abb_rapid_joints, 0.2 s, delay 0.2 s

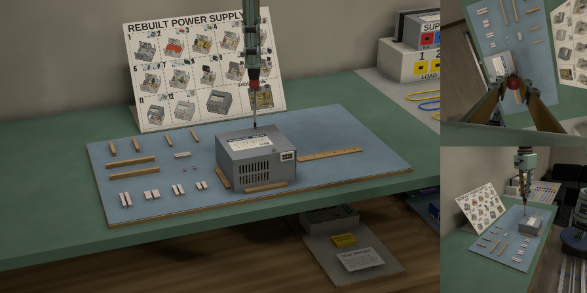R joints 13 44 63 1 75 -10, 944 -212 283, -2 2 -100, -6 -100 -2, 30. Torso joints 67. Base. Camera 914 1263 816, 7 -89 -46, -100 -6 -3
MoveAbsJ [13.3,43.8,62.9,0.7,74.5,-10.3], vmax, fine, tool0;
g_MoveTo 30.5;
Set_torso [66.5];
Set_base [0.0,0.0,0.0];

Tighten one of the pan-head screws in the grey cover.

MoveAbsJ [13.4,43.0,64.8,0.8,72.1,27.6], vmax, fine, tool0;
g_MoveTo 21.1;
Set_base [-0.1,0.0,0.0];
